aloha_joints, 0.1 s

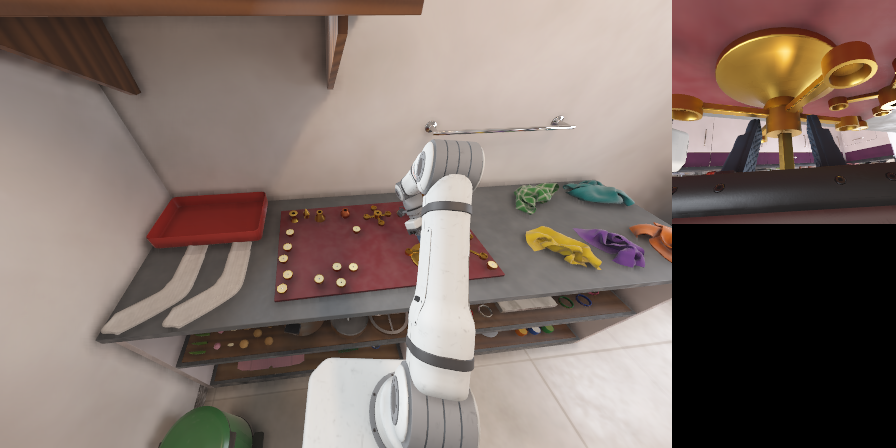R joints 8 47 90 -31 80 -29, 527 -177 73, -56 -44 -71, 61 -79 1, 45. Torso joints 457. Base. Camera 5 152 691, 71 2 -70, 3 -100 0
[0.134, 0.812, 1.576, -0.540, 1.394, -0.510, 0.40, 0.457, 0.000, 0.000, 0.000]

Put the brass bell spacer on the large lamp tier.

[0.119, 0.809, 1.539, -0.525, 1.437, -0.518, 0.40, 0.457, 0.000, 0.000, 0.000]
